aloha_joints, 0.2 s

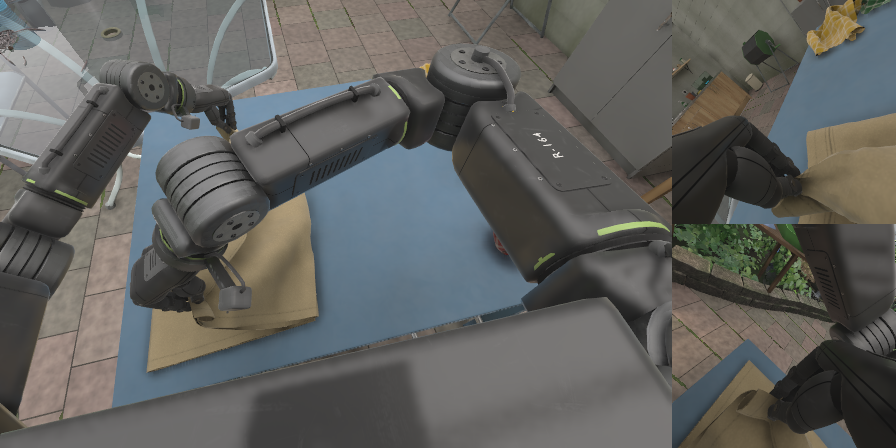R joints 84 7 -86 123 73 -62 24, 257 148 958, -1 -1 -100, -9 100 -1, 0, tips 12 32 104, 18 43 106, 4 45 105, -11 39 102, -23 40 92. L joints 58 28 -51 74 67 -58 -14, 654 108 887, 9 -10 -99, -70 70 -13, 0, tips 13 -31 105, 18 -43 106, 3 -40 105, -11 -38 102, -24 -40 92. Torso joints 680. Base. Head -12 60. Camera 119 -12 1333, 48 -10 -87, -21 -98 0
[1.020, 0.493, -0.894, 1.292, 1.164, -1.010, -0.244, 0.00, 0.013, -0.031, 0.105, 0.018, -0.043, 0.106, 0.003, -0.040, 0.105, -0.011, -0.038, 0.102, -0.024, -0.040, 0.092, 1.462, 0.124, -1.504, 2.155, 1.272, -1.082, 0.414, 0.00, 0.012, 0.032, 0.104, 0.018, 0.043, 0.106, 0.004, 0.045, 0.105, -0.011, 0.039, 0.102, -0.023, 0.040, 0.092, 0.680, 0.000, 0.000, 0.000, -0.208, 1.049]

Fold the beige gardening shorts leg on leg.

[0.976, 0.519, -0.872, 1.291, 1.205, -0.964, -0.319, 0.00, 0.020, -0.073, 0.076, 0.014, -0.015, 0.090, 0.005, -0.029, 0.098, -0.011, -0.038, 0.102, -0.023, -0.040, 0.092, 1.403, 0.061, -1.571, 2.088, 1.169, -1.047, 0.429, 0.00, 0.019, 0.074, 0.075, 0.015, 0.019, 0.091, 0.004, 0.031, 0.099, -0.010, 0.038, 0.103, -0.023, 0.040, 0.092, 0.680, 0.000, 0.000, 0.000, -0.211, 1.047]
